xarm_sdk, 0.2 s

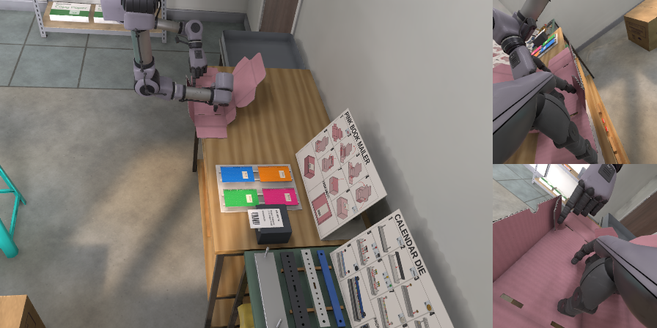R 344 -31 817, 0 -1 -100, 3 100 -1, 45, tips 15 5 124, 24 88 125, 5 43 74, -11 40 66, -27 38 60. L 265 133 833, 0 -2 -100, -11 99 -2, 73, tips 15 13 123, 26 -106 124, 5 -43 74, -11 -40 66, -27 -38 60. Base. Camera 60 -1477 2039, 22 64 -73, 97 -17 14
right.set_servo_cartesian([344.2, -30.9, 817.2, -179.6, 0.0, 178.2])
right.set_gripper_position(402)
right.move_thumb(15.5, 5.1, 124.3)
right.move_index(24.2, 87.6, 125.5)
right.move_middle(5.0, 43.5, 74.3)
right.move_ring(-11.3, 40.1, 65.9)
right.move_little(-27.0, 37.6, 59.6)
left.set_servo_cartesian([265.0, 132.6, 832.6, -178.7, 0.1, -173.4])
left.set_gripper_position(643)
left.move_thumb(15.4, 12.8, 122.8)
left.move_index(26.0, -106.1, 124.1)
left.move_middle(5.0, -43.5, 74.5)
left.move_ring(-11.3, -40.1, 66.0)
left.move_little(-27.0, -37.5, 59.9)
base.move(0.0, 0.0, 0.0)

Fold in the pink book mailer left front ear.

right.set_servo_cartesian([339.0, -32.3, 806.6, -177.5, 0.0, 178.3])
right.set_gripper_position(420)
right.move_thumb(15.6, 5.0, 124.3)
right.move_index(24.2, 91.0, 125.6)
right.move_middle(5.0, 42.8, 74.3)
right.move_ring(-11.3, 40.0, 65.2)
right.move_little(-27.1, 36.9, 59.6)
left.set_servo_cartesian([274.8, 145.0, 836.6, -176.7, -0.3, -171.4])
left.set_gripper_position(641)
left.move_thumb(15.3, 12.7, 122.8)
left.move_index(25.8, -106.9, 123.9)
left.move_middle(5.0, -43.5, 73.9)
left.move_ring(-11.2, -40.1, 65.9)
left.move_little(-26.9, -37.5, 59.8)
base.move(0.0, 0.1, 0.0)
